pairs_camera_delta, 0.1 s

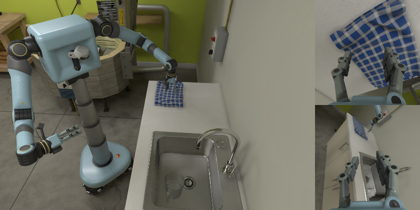R -391 128 1030, 60 -33 73, 59 -42 -69, 41. L 106 -105 1635, 3 77 64, -78 -38 50, 70. Camera 2031, -1 -74 -68

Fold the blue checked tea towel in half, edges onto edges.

L: position x=+7 y=+4 z=-10 rotation rx=+2.7 ry=+17.2 rz=+10.1
